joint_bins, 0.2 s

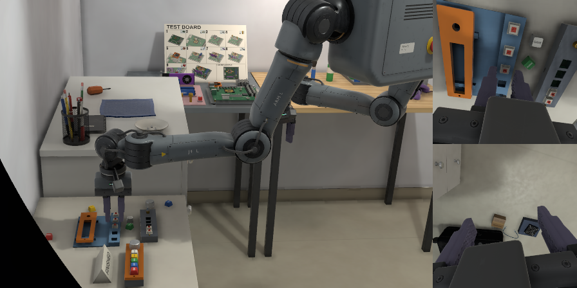R joints 13 -6 -27 83 1 -97 26, 463 -26 875, 0 0 -100, 0 -100 0, 94. L joints 8 14 65 76 -29 -92 -62, 274 662 847, 0 0 -100, -42 -91 0, 25. Torso joints 550. Base. Camera -1063 1198 1641, 78 -50 -37, -52 -85 4

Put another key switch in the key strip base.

128 128 128 128 128 128 128 255 126 129 126 124 129 133 129 68 128 128 128 128
